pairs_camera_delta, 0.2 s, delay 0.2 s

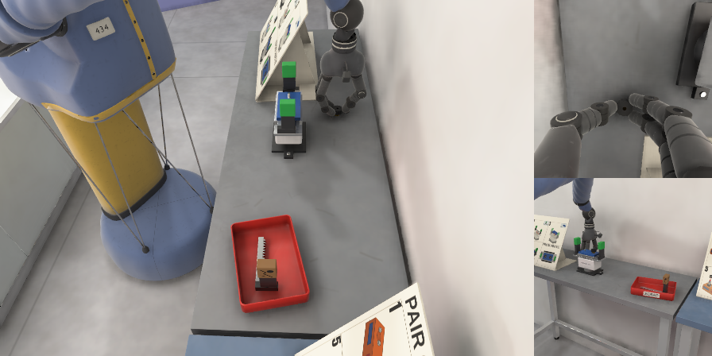R 200 -200 1122, 6 69 72, -100 -1 8, 18, tips 0 -21 176, 15 19 178, -15 20 178. Camera 719, -5 -68 -73

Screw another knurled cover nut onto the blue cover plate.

position x=+0 y=-1 z=+0 grip=-18 thumb thumb_x=+0 thumb_y=+11 thumb_z=-4 index index_x=+0 index_y=-8 index_z=-3 middle middle_x=+0 middle_y=-8 middle_z=-3
